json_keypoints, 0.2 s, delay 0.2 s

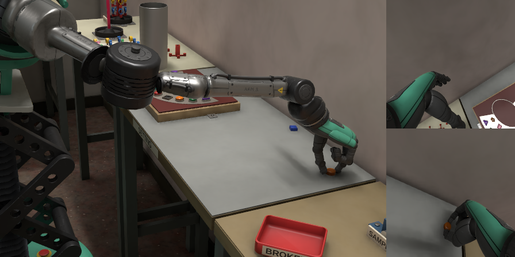R 644 -506 15, 3 0 -100, 97 -26 3, 8, tips 15 30 124, 15 63 125, 7 44 70, -10 40 63, -21 39 57. L 587 119 371, 0 0 -100, -100 0 0, 96, tips 15 12 123, 21 -106 124, 4 -106 125, -13 -107 122, -28 -104 102. Base. Camera -35 -1288 563, 37 83 -42, 92 -39 3
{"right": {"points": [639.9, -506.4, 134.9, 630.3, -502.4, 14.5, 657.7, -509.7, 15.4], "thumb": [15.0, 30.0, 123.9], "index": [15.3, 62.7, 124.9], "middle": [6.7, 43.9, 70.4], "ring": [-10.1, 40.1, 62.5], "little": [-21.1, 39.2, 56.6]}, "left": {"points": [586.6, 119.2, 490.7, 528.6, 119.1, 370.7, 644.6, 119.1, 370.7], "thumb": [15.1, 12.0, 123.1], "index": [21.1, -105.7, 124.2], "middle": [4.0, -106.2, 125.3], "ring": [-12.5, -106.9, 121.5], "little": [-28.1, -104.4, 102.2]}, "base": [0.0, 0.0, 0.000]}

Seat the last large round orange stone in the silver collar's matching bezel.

{"right": {"points": [637.4, -497.5, 146.9, 631.8, -494.7, 26.7, 651.2, -499.4, 27.3], "thumb": [15.2, 33.3, 123.2], "index": [15.4, 61.0, 124.5], "middle": [6.7, 43.9, 69.0], "ring": [-10.2, 41.0, 61.1], "little": [-21.1, 40.1, 55.4]}, "left": {"points": [587.3, 118.7, 490.5, 529.2, 118.7, 370.5, 645.2, 118.7, 370.5]}}
